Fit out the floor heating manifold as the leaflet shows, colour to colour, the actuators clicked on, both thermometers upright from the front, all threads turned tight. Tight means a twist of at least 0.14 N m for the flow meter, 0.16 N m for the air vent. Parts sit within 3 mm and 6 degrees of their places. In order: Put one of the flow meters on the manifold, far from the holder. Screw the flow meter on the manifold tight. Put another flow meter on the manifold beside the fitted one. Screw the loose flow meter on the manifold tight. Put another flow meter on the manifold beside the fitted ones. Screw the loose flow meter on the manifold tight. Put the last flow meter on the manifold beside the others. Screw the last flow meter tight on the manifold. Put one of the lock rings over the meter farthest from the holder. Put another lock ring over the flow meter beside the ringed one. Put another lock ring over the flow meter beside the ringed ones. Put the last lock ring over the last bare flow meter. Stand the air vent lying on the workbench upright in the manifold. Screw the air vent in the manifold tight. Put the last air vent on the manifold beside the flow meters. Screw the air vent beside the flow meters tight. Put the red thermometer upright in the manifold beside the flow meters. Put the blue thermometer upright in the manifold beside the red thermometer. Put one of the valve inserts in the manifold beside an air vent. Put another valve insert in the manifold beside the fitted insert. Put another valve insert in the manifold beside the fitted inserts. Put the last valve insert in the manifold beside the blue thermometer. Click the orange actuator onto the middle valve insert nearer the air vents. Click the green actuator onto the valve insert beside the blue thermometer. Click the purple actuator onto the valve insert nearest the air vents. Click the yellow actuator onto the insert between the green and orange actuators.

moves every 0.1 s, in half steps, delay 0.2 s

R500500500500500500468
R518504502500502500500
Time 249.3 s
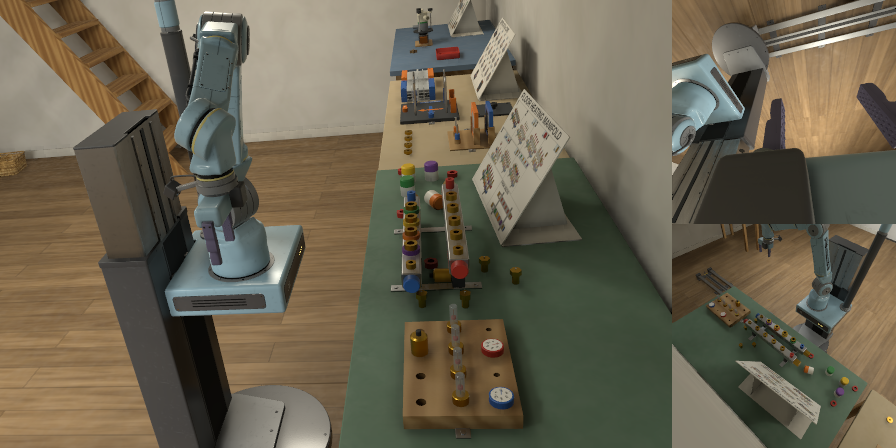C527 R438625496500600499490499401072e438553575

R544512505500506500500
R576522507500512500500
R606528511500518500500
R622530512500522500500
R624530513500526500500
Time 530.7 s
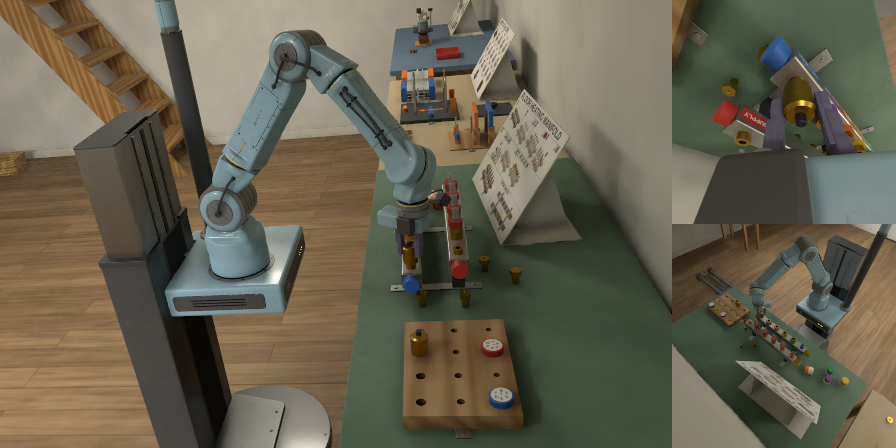C527 R523668541501600499426501567030e474566581

R484504497502612502500
R486504499500604500500
R489504502502566502500
R498502502500526502500
hold
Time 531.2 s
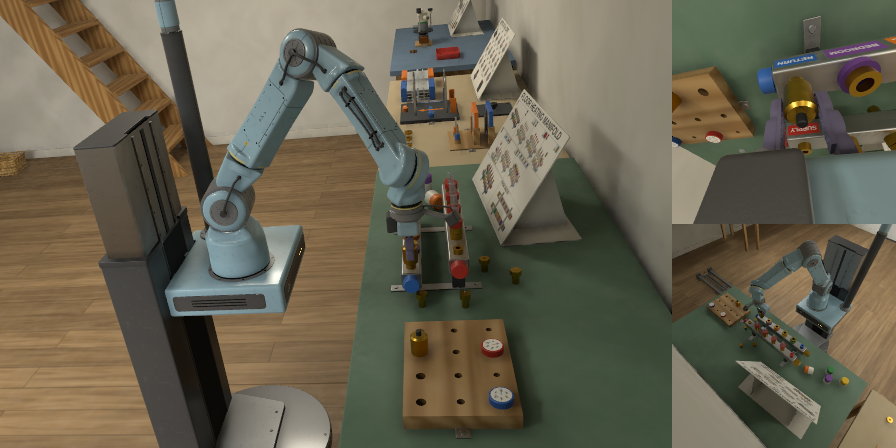C527 R520668540501600500512500599031e478568589

hold
R500502500500504500510
hold
hold
hold
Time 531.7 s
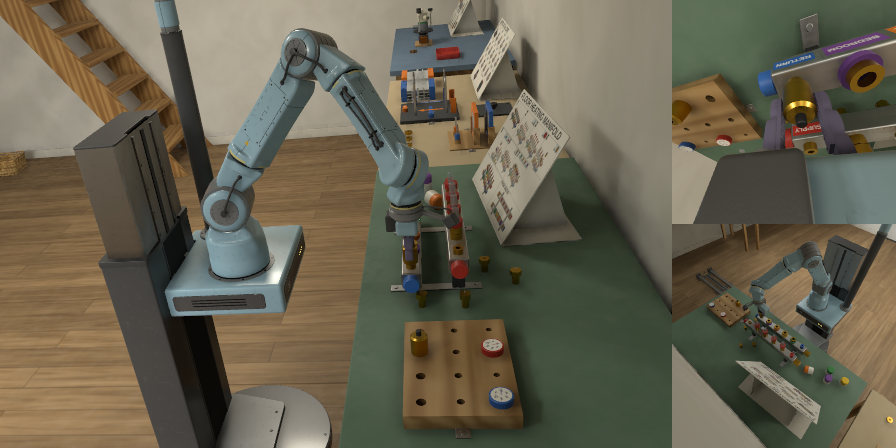C527 R520668540500600500517500599033e479569590

hold
R500502498
R499498496
R499486496
R498470498
R500458500
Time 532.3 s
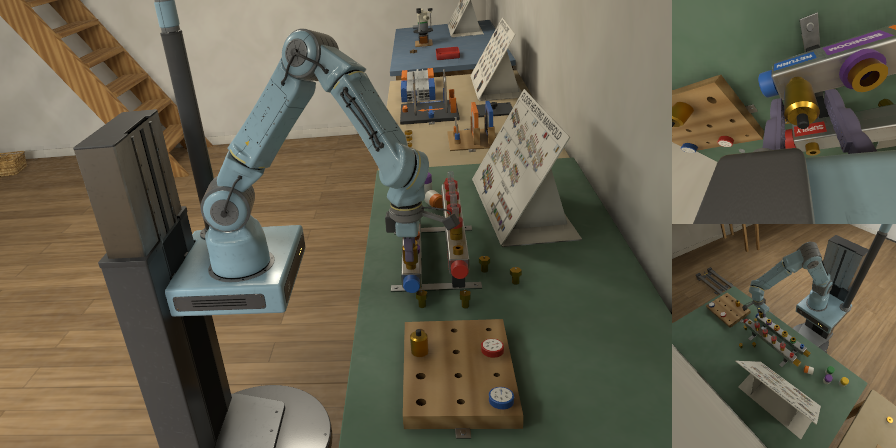C527 R520668539500600500518500598041e479569590

R498452498500496500500
R482456486500474500500
R467466471500450500503
R470482447502432500500
R484496425502418500500
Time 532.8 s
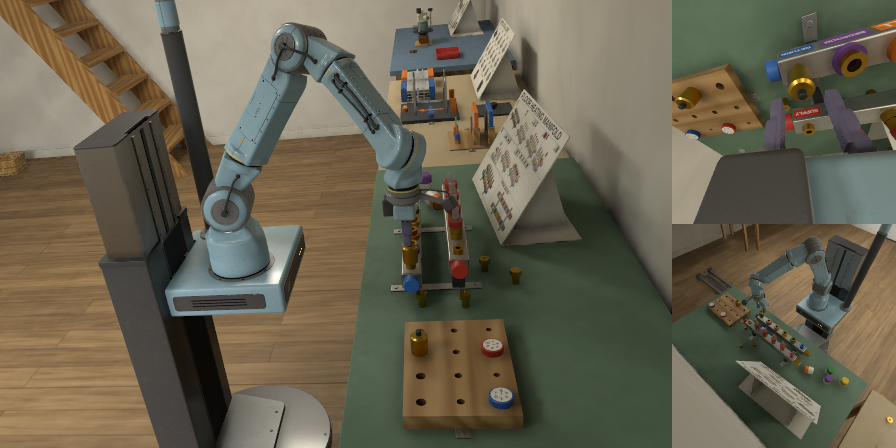C527 R518657538500600500510500600041e473564590

R496508418500410500500
R501512423500406498500
R505516425500406498500
R508518428500406498500
R511520427500404498500
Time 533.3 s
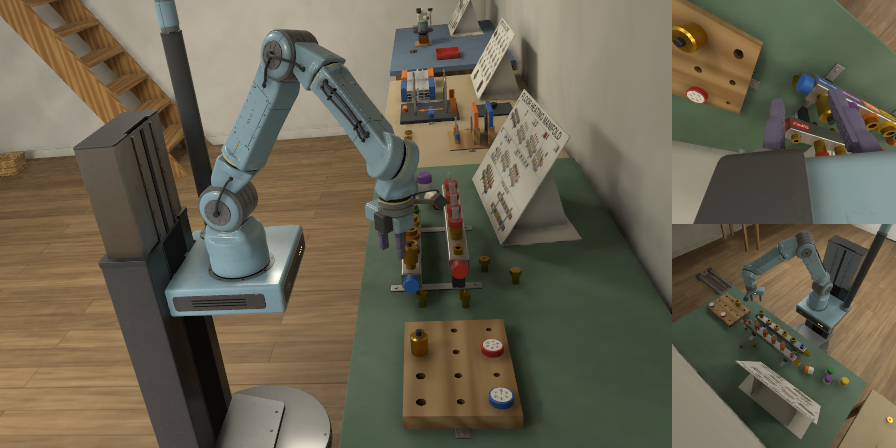C527 R514656519500600500437500578044e470565575

R513524425500404498500
R520530422498406498500
R528536420498410498500
R533542429498422500500
R523542458498454500500
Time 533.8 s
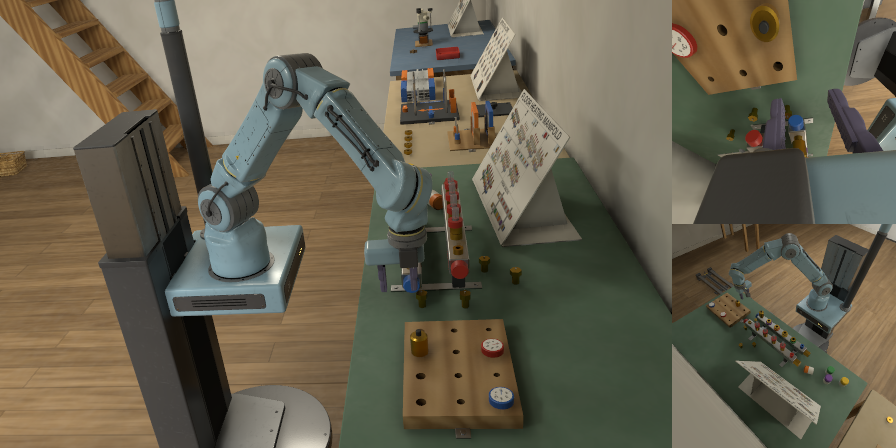C527 R517662499500600500400500498044e472575555

R514536482500480500500
R505518497
hold
hold
hold
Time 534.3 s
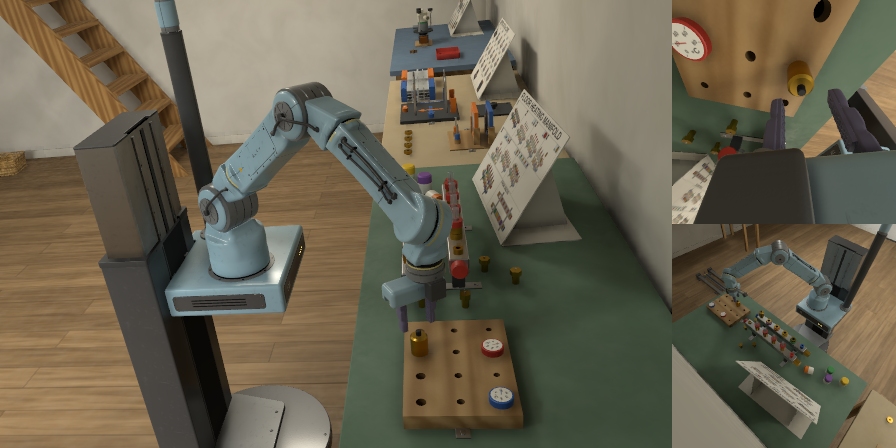C527 R522672488500600500408500460044e476585543

hold
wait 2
R498510498
R498520498
R498530498
R500536500
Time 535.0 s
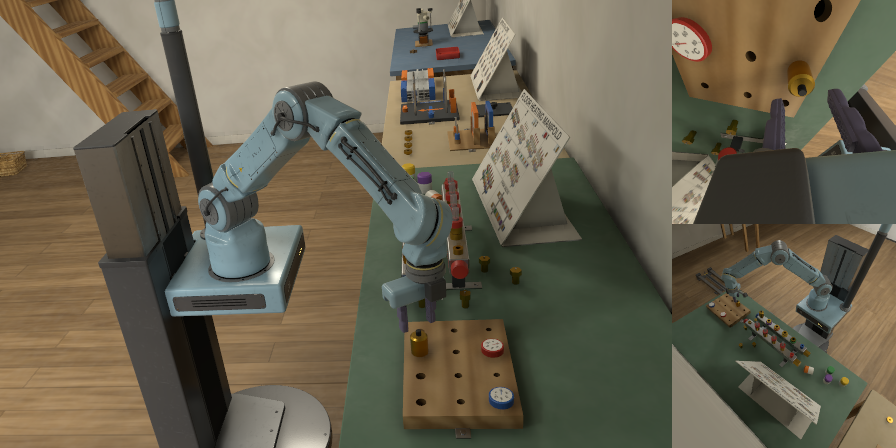C527 R522672488500600500408500460044e476585543

R500540500
R500540500
R498534500
R498528500
R498514500
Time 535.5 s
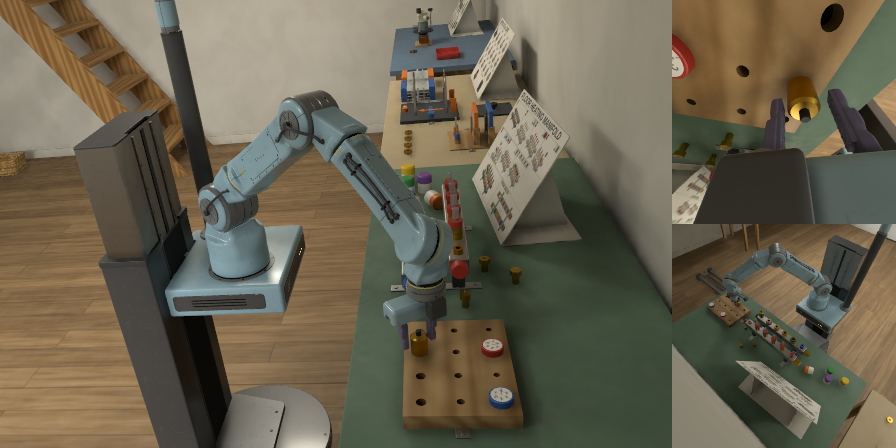C527 R522682488500600500408500460044e478589541

R496504499500500498460
R498500500500500498460
R500500500500500500460
R500500500500500500465
hold
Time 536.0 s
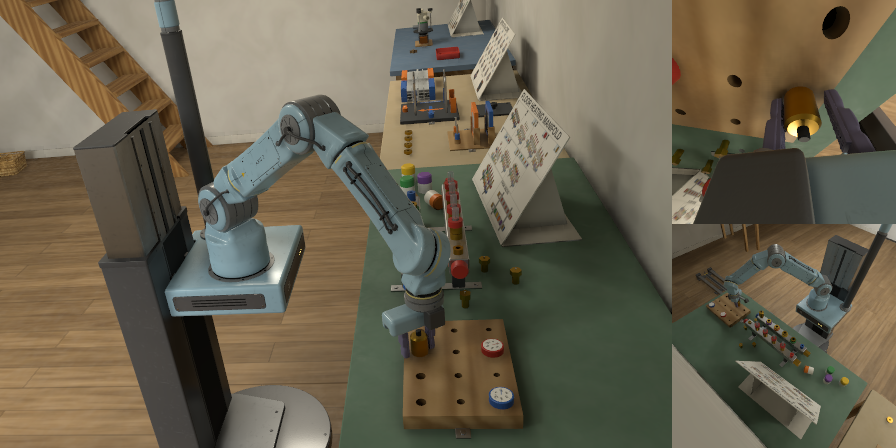C527 R522686487501600500408501460035e478591540

hold
hold
hold
R500482500
R502464500500498500500
R503448507498492500500
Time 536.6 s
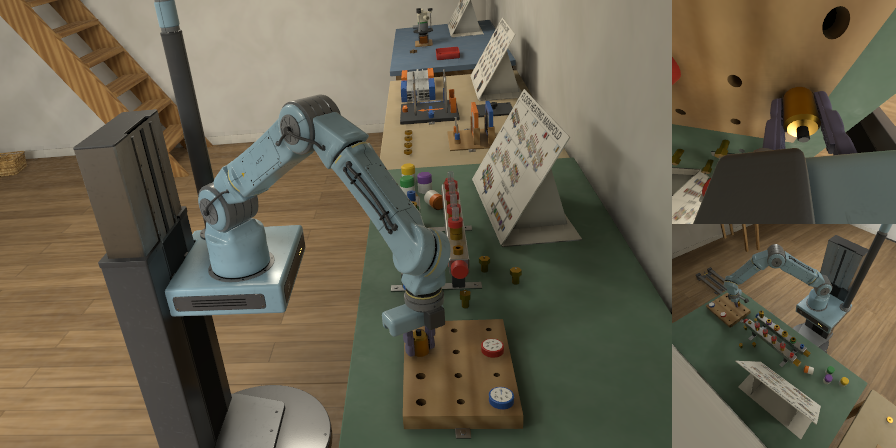C527 R522686487501600500408501460030e478591540

R506442520500484500500
R513434546500474500500
R522434572500462500500
R529444591500454502500
R530458602500448502500
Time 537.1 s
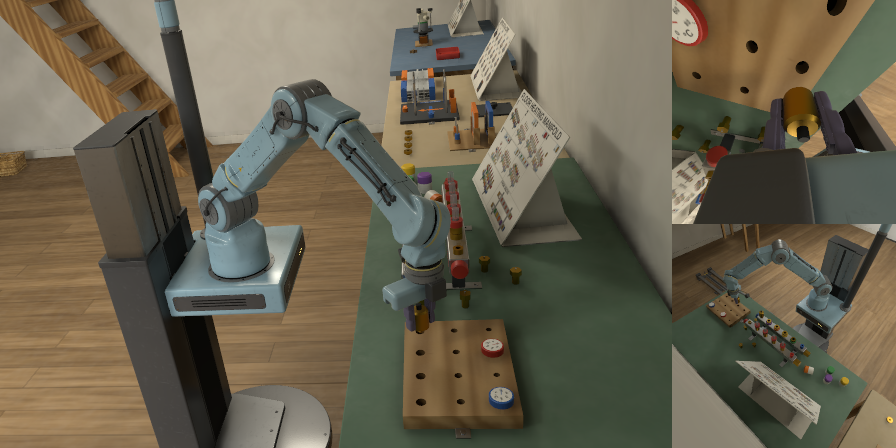C527 R523672492501600500414501449030e474583545

R531468608500446500500
R530474606500450500500e488470540
R530480602500456500500
R527482589502466500500
R521484569502478500500
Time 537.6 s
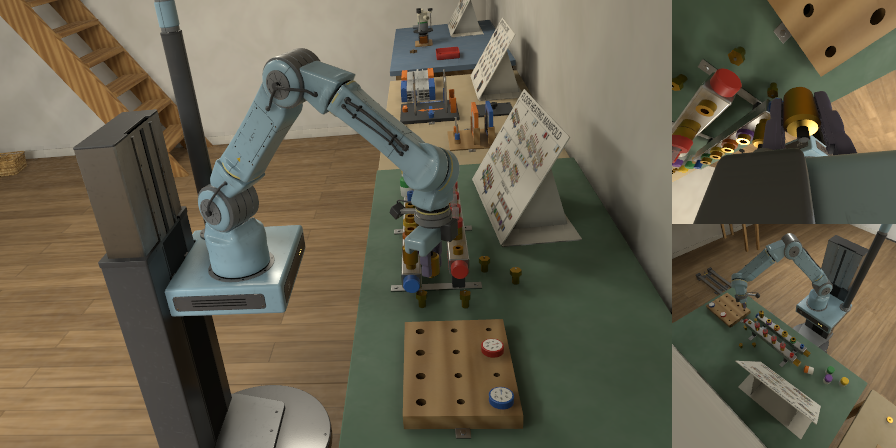C527 R532660520500600499447500415030e471572559

R514486544500488500500
R506492522
R503498507500498500500
hold
hold
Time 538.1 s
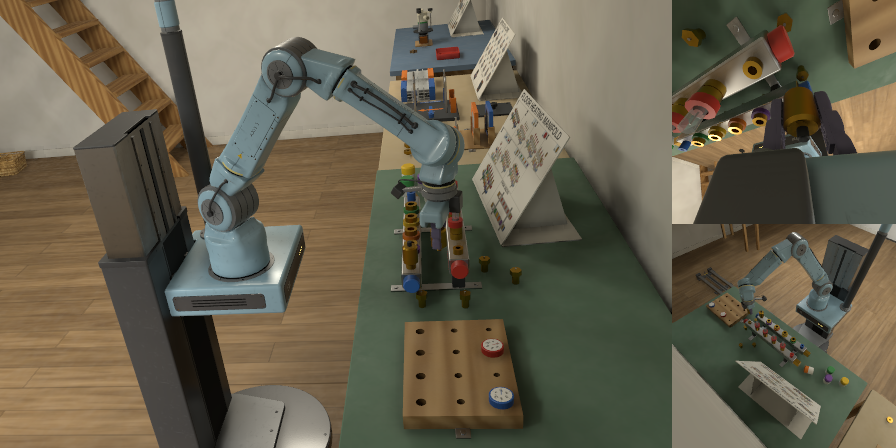C527 R536657536500600500464500407030e471568566

B500499500
B500492500
B500479500
B500464500
B500453500
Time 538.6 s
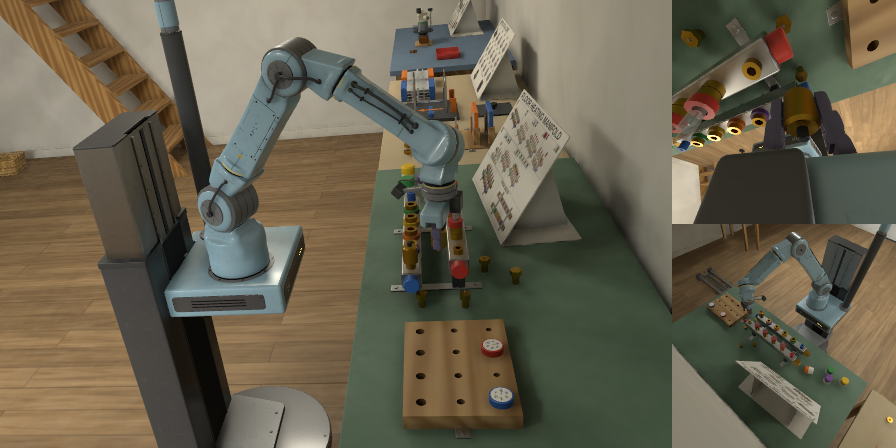C527 R536657535500600500465500407030e471569565

B500446501
R500500500 B500444501
B500448500
B500457500
B500468500
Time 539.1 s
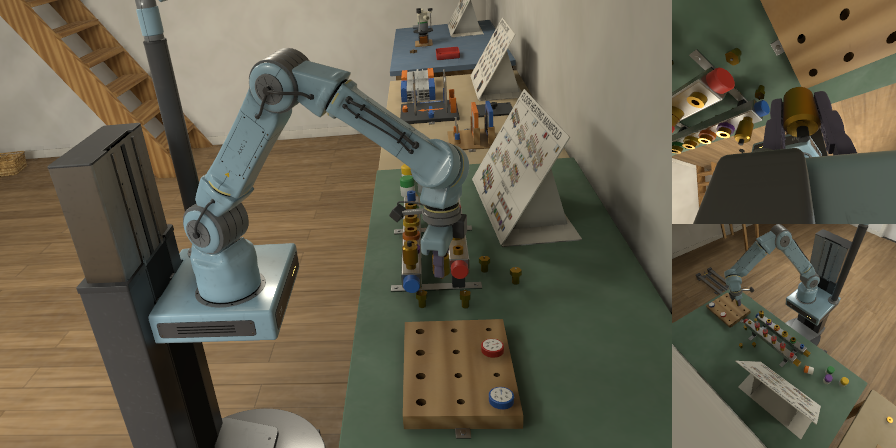C527 R533657507500600500465500406030e468569540

B500482500
hold
hold
hold
hold
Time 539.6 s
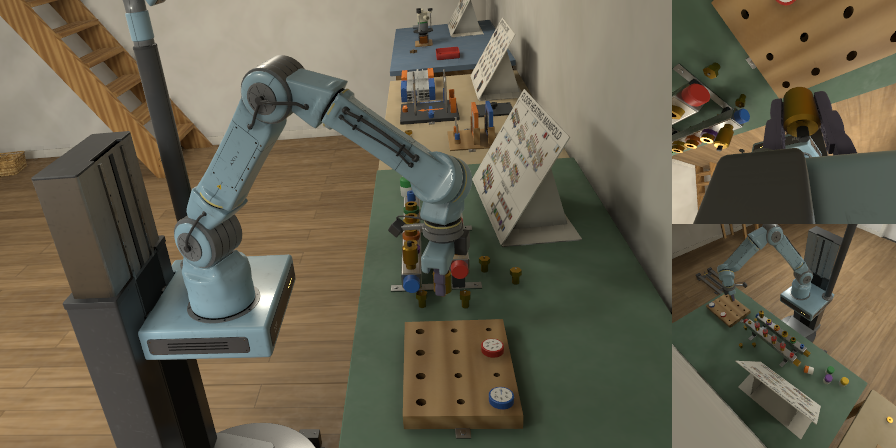C527 R532657495500600500465500406030e466569524

hold
hold
R506496522
R513490546
R520484571
R527480587
